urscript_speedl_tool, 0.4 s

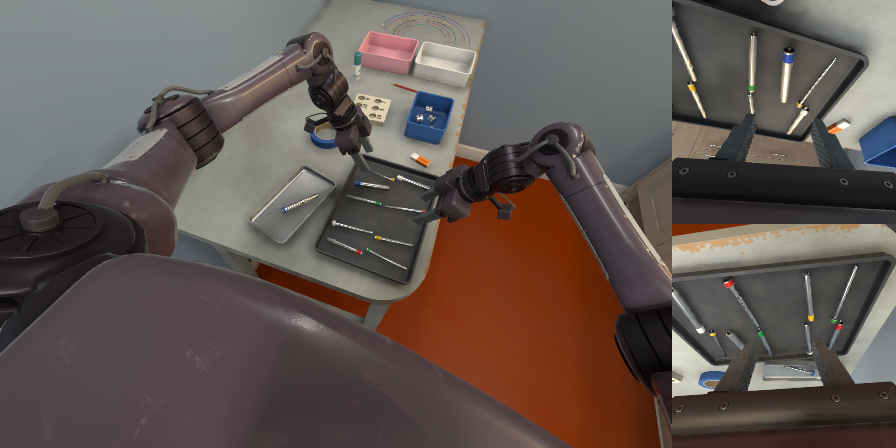R 201 573 378, -47 86 19, -38 0 -92, 60. L 78 575 536, 46 89 -9, 19 0 98, 60. Camera 1520, 0 86 50, 100 0 0

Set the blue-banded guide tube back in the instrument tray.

halt
